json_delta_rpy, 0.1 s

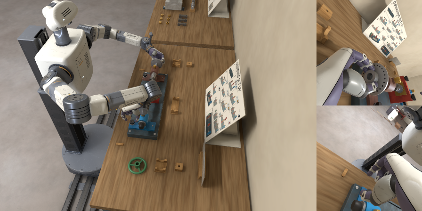R 447 -279 182, 0 0 -100, -100 1 0, 22, tips 15 21 124, 15 72 125, 6 44 74, -10 40 66, -21 39 60. L 490 298 97, 1 -100 3, -97 0 24, 24, tips 15 -28 124, 24 -65 125, 7 -68 125, -10 -43 56, -22 -42 51. Base. Camera 691 -1043 1145, -10 67 -74, 99 14 0

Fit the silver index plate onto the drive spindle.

{"right": {"grip": 0.22}, "left": {"position": {"x": -0.1, "y": -2.2, "z": -0.1}, "grip": 0.10, "thumb": {"thumb_x": 0.8, "thumb_y": -1.0, "thumb_z": -0.5}, "middle": {"middle_x": -0.5, "middle_y": 1.0, "middle_z": -1.1}}}
